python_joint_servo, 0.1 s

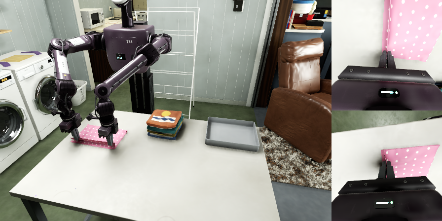R joints 96 14 -126 61 -61 26 54, 595 -132 830, -5 6 -100, -100 5 5, 2. L joints 96 2 -129 52 -60 32 53, 602 62 832, -6 -6 -100, -100 5 5, 2. Torso joints 705. Base. Camera 1370 522 1513, -84 -19 -51, -21 98 -1
right.servo_j([1.683, 0.240, -2.192, 1.064, -1.061, 0.447, 0.944])
right.gripper.move(0.002)
left.servo_j([1.668, 0.029, -2.247, 0.906, -1.040, 0.555, 0.933])
left.gripper.move(0.002)
torso.move(0.705)
base.move(0.000, 0.000, 0.000)

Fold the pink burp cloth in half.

right.servo_j([1.666, 0.224, -2.199, 1.032, -1.053, 0.454, 0.937])
right.gripper.move(0.003)
left.servo_j([1.629, 0.020, -2.208, 0.849, -1.078, 0.528, 0.882])
left.gripper.move(0.004)
